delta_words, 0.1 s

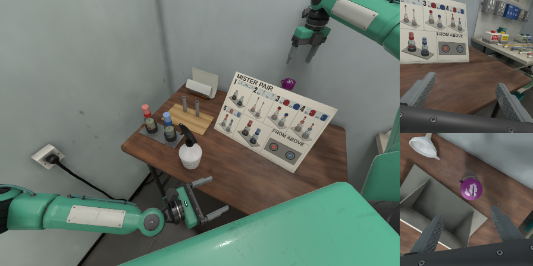R 410 333 679, 1 100 0, 98 -1 18, 75. L 53 542 203, 90 11 42, 42 0 -91, 96. Base. Head -18 49. Camera 667, 0 76 65, 100 0 0

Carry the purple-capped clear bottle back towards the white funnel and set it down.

done
